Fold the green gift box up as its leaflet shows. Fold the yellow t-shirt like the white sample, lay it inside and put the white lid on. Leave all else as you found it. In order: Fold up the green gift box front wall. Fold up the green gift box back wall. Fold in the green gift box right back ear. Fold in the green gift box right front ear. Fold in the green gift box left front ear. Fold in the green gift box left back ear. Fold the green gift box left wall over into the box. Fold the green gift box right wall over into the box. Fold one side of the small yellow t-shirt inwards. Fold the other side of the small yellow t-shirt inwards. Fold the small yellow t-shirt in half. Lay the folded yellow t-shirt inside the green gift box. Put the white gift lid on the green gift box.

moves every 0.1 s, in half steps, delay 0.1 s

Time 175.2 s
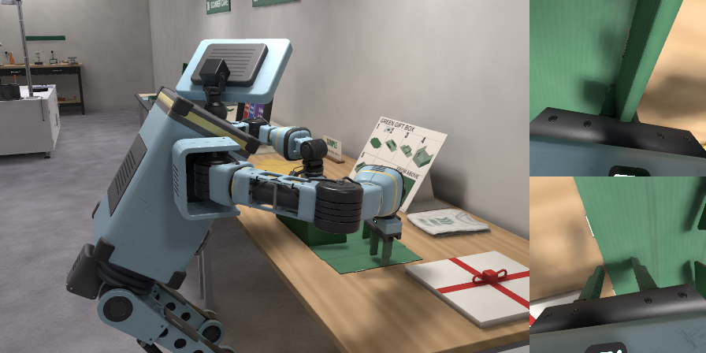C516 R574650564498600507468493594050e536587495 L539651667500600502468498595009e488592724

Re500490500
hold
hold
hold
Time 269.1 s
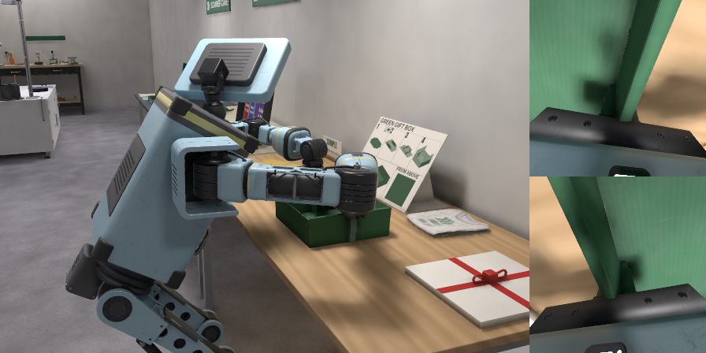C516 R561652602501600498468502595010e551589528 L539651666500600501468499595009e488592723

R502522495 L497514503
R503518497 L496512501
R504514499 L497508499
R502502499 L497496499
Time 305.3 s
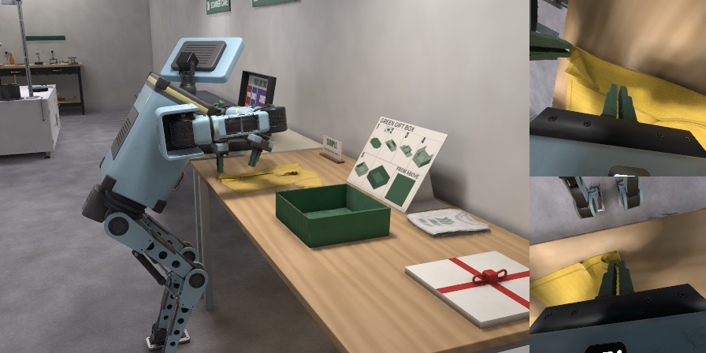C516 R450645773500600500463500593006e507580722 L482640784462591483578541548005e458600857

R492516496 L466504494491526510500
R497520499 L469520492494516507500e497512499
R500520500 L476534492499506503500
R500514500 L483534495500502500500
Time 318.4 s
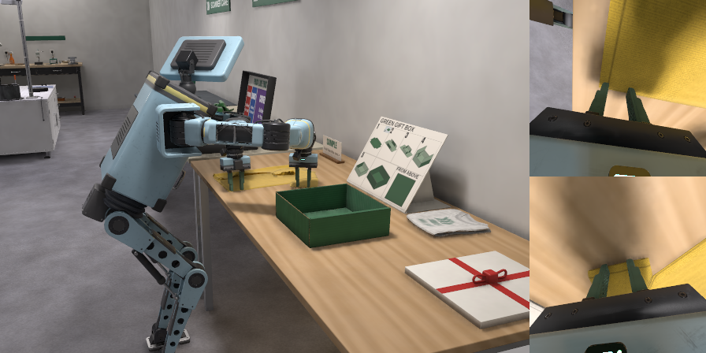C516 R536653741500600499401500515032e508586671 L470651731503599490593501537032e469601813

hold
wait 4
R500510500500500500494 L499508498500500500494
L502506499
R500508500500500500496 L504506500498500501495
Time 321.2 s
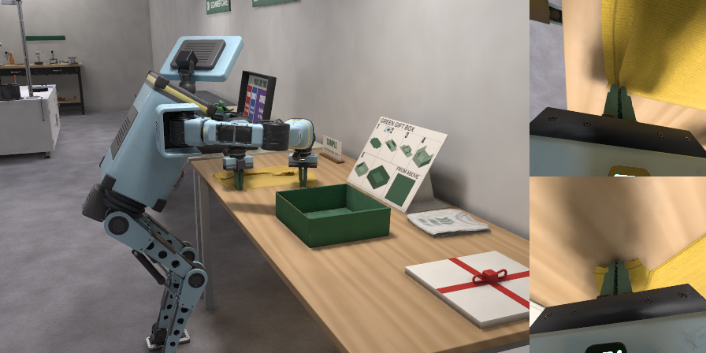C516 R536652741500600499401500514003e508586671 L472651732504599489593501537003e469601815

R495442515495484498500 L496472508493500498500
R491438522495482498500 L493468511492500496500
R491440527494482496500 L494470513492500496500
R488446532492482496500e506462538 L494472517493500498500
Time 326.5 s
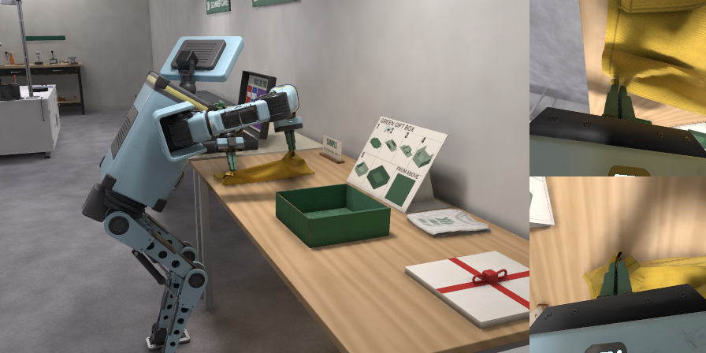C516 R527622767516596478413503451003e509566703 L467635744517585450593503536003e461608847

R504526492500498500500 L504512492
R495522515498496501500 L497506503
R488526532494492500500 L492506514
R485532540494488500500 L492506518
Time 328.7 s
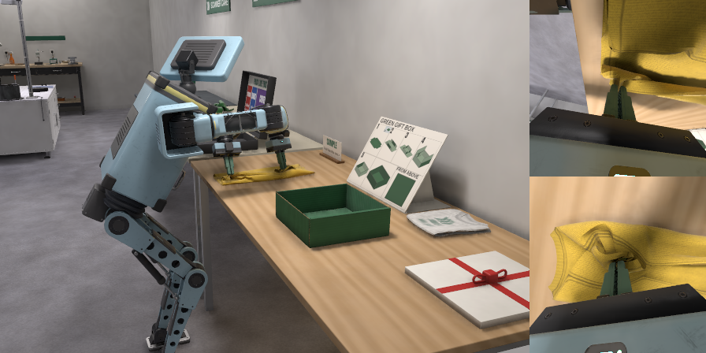C516 R519647790521593470428494431003e503581731 L463641753517585450593503536003e454613856

Re502544495 L500500500
Re500542496
R500500500497500499500 L501500502497500499500
R499498503496498495500e496510506 L499500503492500496500
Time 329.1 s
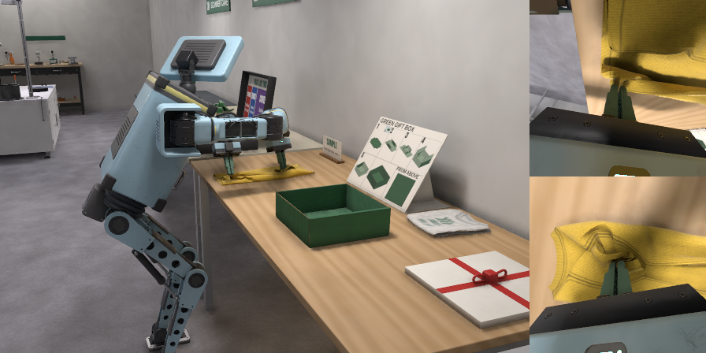C516 R519647790521593470428494431003e503589730 L463641753517585450593503536003e454612856

R500494504493498488500 L497500503488500496500
R498494505492498484500 L497500503485502495500e474512529
R496494508491496482500 L498500505483502495500
R498494507489496483500 L498500505483500495500
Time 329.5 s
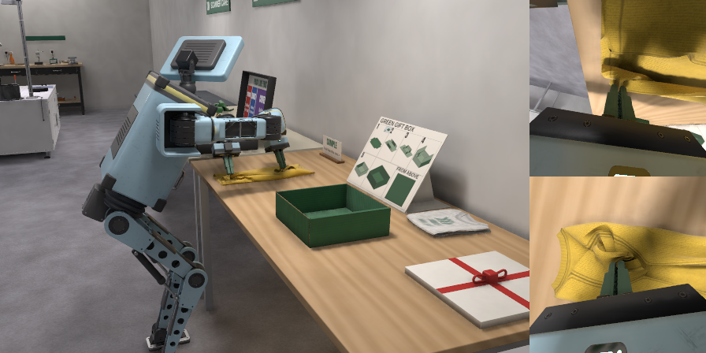C516 R518646791530589466429497430003e502590732 L463641754519579442593503536003e450615860

R498492507489496483500 L498500505483500494500
R498492505489496483500 L498500505483500494500
R496492506491496482500 L498500505483500494500
R498492507490498480500 L498500505483500494500
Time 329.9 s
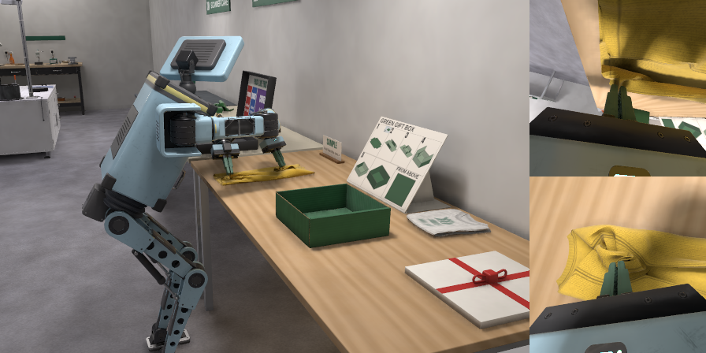C516 R518644792542581460431501428003e499588738 L462641755522570433594504535003e442619867

R496492508489498483500 L498500505483500494500
R498492507489498483500 L498498505483500495500
R498492507491496482500 L498498505483500495500
R498492505492496484500 L498500505485500495500
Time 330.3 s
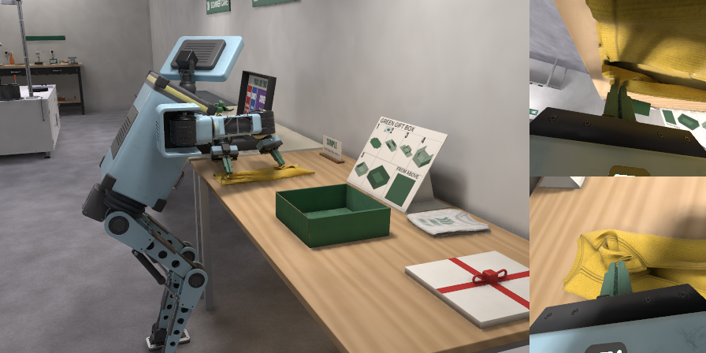C516 R517642794555570455433506426003e495587744 L462641757526559423594504534003e432624873

R497494503493498488500 L498500505488500496500
R498496505495498491500 L500500504490500497500
hold
R500498500499500498500
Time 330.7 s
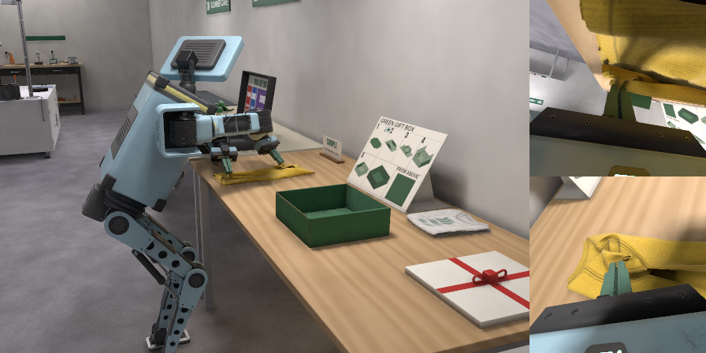C516 R517641795560564453434507425003e493587747 L462641758527553420594504534003e427625875

hold
R500500500
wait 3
R499500503503498501527e501490502 L498500501500502504527
R499498503507498502533e505484496 L496498501501502508533
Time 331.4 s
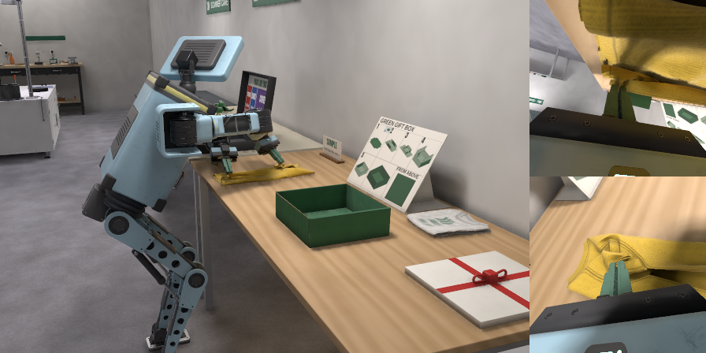C516 R517641795561564453434507425003e493587747 L462641758527553420594504534003e427626875

R496492506513500506500e507474491 L499496509507504512500
R491488510515502512500e507468489 L501490515511508517500
R487482516519502512500e507464489 L500484523515510522500
R484476519522504513500e506460487 L500478530519510523500
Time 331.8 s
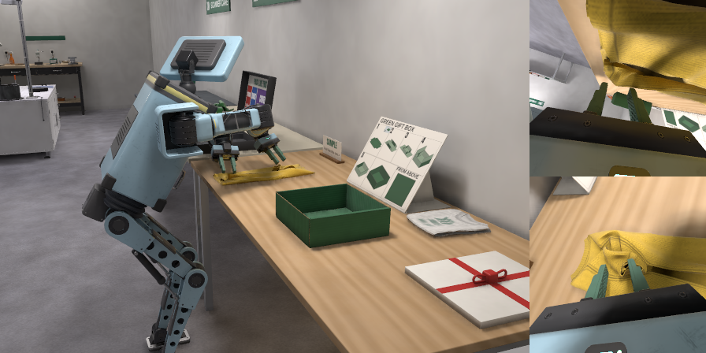C516 R516640796558570458434510426036e494581745 L461640759519559421594512531036e431620876

R484468519522504513500e507468489 L505472530524508523500
R485468516519506512500e508480486 L508470527525508521500
R489474510513506512500 L508474521521506518500
R494480507509504512500 L507480512517504511500
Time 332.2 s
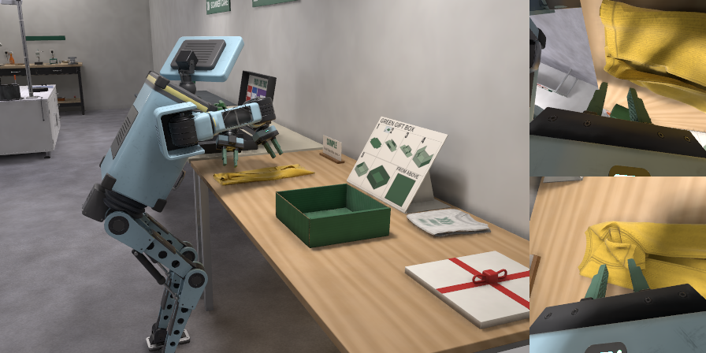C516 R512633800548582469429516431036e496574742 L462633766501574433593524528036e440605876

R497490503 L505490507510502505500
hold
hold
R502502495503504503478e505492490 L500502496504500500482
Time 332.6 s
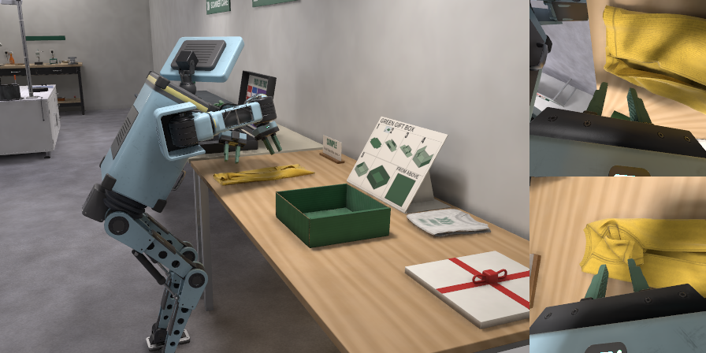C516 R511631801545585471428515432036e496574741 L463632768498578438593525528036e443602875

R507504489508510505500e510490481 L501504491509500501500
R508504482510514509500e514488475 L501506485515500499500
R507506478512516510500e519494470 L500508483518500497500
R509504478513518512500 L498508484521500499500
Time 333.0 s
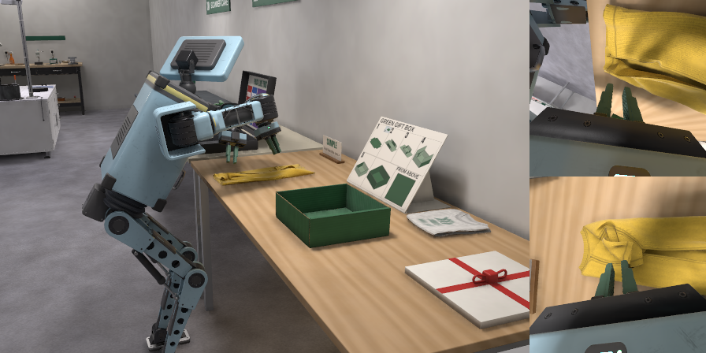C516 R512632799539588473423515438014e498572738 L463632766498582443593523530018e446600872

R509506478514518514500 L500508483521500499500
R509506478513516512500 L500506483521500499500
R509506478515516512500 L500506483521500499500
R509506479515518512500 L500506483521500499500
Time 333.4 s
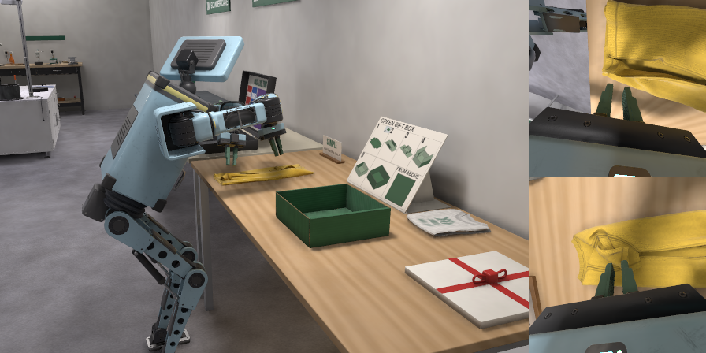C516 R514633794528593477415513450014e503573730 L463634762499590456593517533018e455595862

R509506479513518512500 L500506483519500499500
R509504479513518512500 L500506483519500499500
R509506478513518512500 L500506483521500499500e528468449
R509506479513516512500 L500506483520500497500
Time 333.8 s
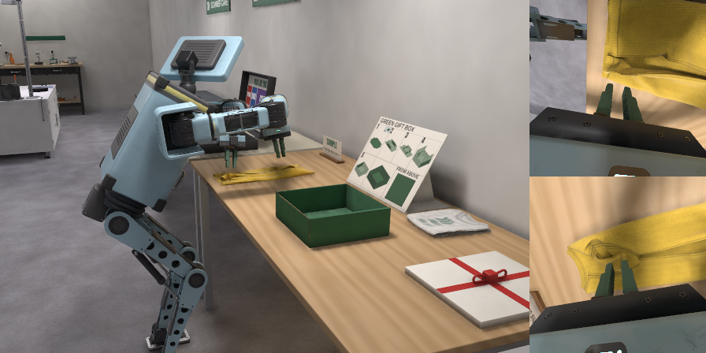C516 R516634789517597485407510464014e507576721 L463635758500595470593511535018e462590852

R509504479513516512500 L500506483520500497500
R509504479513518512500 L498508484519500499500
R508508480515518512500 L499510485519498499500
R509518484512514510500 L500518487515500499500
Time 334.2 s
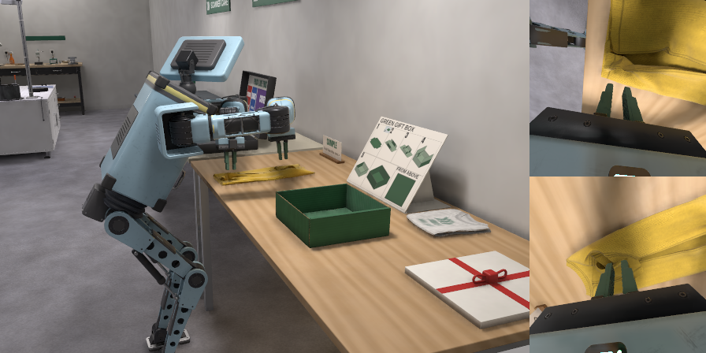C516 R518635785506600493403505477014e509579711 L463637754501599485593504536018e467584840

R508528486507510508500 L498528490508500499500
R505538492504506505500 L498534494504500500500
R503544497 L499536496
R501538497 L499530498
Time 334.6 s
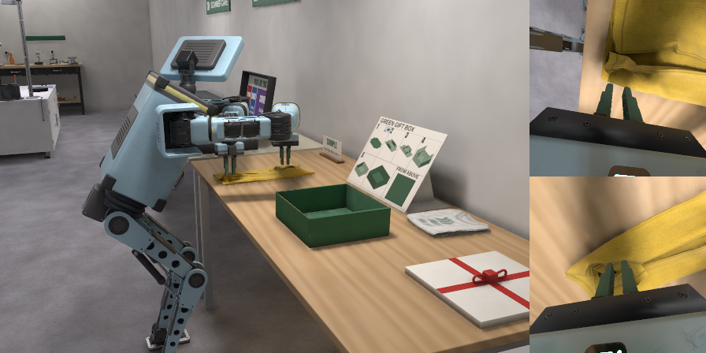C516 R520642782500600500401500485014e510586705 L462643752501600493593501537018e469586832

R502528499 L498522501
R501514508 L496512506
R500504517 L495504510
R501498525 L494500517
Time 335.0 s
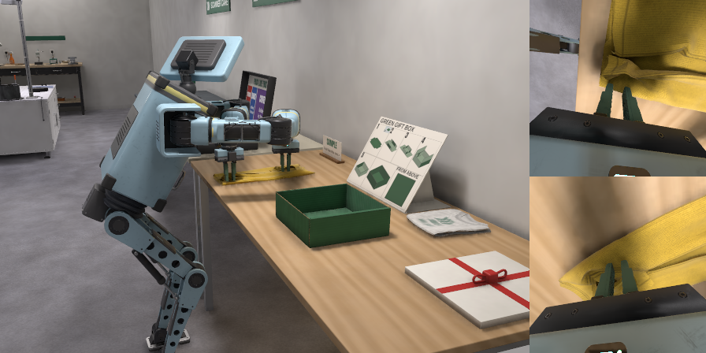C516 R520647782500600500401500485014e510588707 L462647753502600493593501537018e469588834

R500498530 L489498523
R501498532 L490498525
R502498533 L490498525
R504498533 L489498523
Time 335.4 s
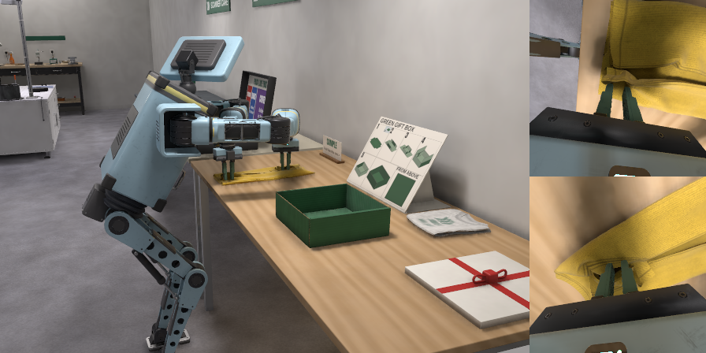C516 R520647788500600500401500485014e509588712 L460647757502600493593501537018e468588837

R504496533 L489498523
R504496533 L491498522e493490522
R504496533 L492498524
R505496532 L490496525
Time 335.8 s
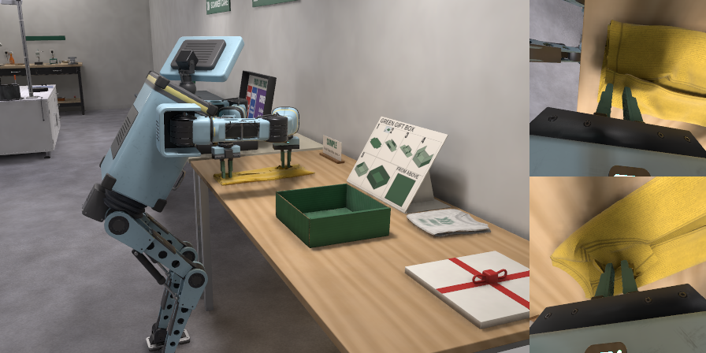C516 R521646796500600500401500485014e507588722 L458647763502600493593501537018e466587844

R505494532 L490496525
R503494531 L491494522
R503494531 L493492522
R502494529 L494490519
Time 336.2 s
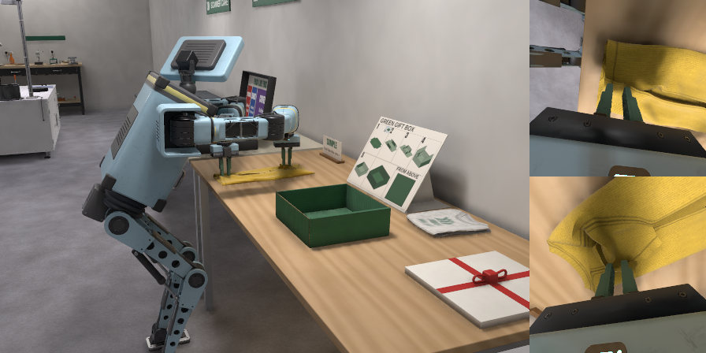C516 R522645802500600500401500485014e504588728 L456646767502600493593501537018e464586848

R502494527 L495492517
R503494520 L497492514
R503496514 L498494511
hold
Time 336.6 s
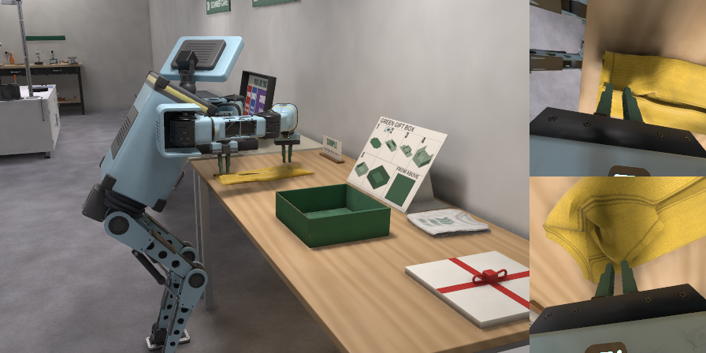C516 R523644808500600500401500485014e501587735 L455644772502600493593501537018e462585853

R501500502
hold
hold
R505494492500496500526 L509492514500500500522
R513486482500492500500 L519486529
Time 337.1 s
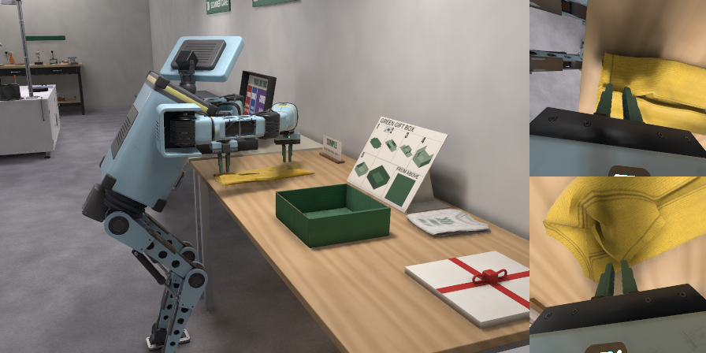C516 R523643809500600500401500485014e501587735 L455644772502600493593501537021e461584854

R521478475500490500500 L527480543
R526478471500488500500e512480476 L535476553
R529484470502488499500 L542476555
R533490469504490500500 L547482553499500498500
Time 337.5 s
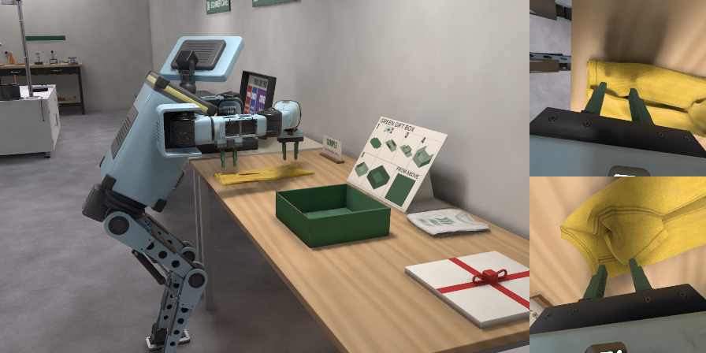C516 R528639803500600500403500477040e504584729 L462639782502600493593501537040e454581865

R538496469504492500500 L553488546
R539500468503492501500 L560490540
R539502468503490501500 L563494537e488492513
R540502470504490500500 L564498536
